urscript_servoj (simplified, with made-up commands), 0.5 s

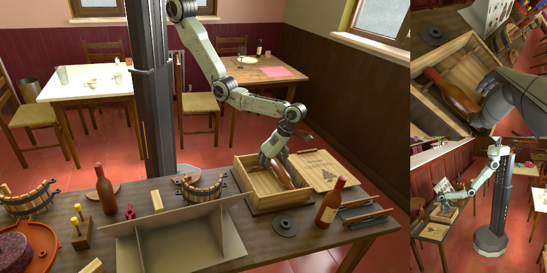R joints 14 36 61 -9 -109 115, 651 -156 92, 18 38 -91, -64 -65 -40, 58, tips 19 17 149, 27 93 150, 5 94 150, -16 94 145. Torso joints 704. Base. Camera 719 -1064 810, -35 75 -57, 90 44 2
servoj([0.2455, 0.6264, 1.0574, -0.1587, -1.8968, 2.0006])
rq_move(128)
set_thumb([0.019, 0.017, 0.149])
set_index([0.027, 0.093, 0.150])
set_middle([0.005, 0.094, 0.150])
set_ring([-0.016, 0.094, 0.145])
set_torso([0.704])
set_base([0.000, 0.000, 0.0000])

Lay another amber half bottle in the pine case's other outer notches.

servoj([0.3365, 0.6354, 1.1436, -0.4108, -1.9463, 1.5929])
rq_move(83)
set_thumb([0.019, 0.008, 0.149])
set_index([0.027, 0.104, 0.150])
set_middle([0.005, 0.104, 0.150])
set_ring([-0.016, 0.105, 0.145])
set_base([0.000, 0.000, -0.0003])
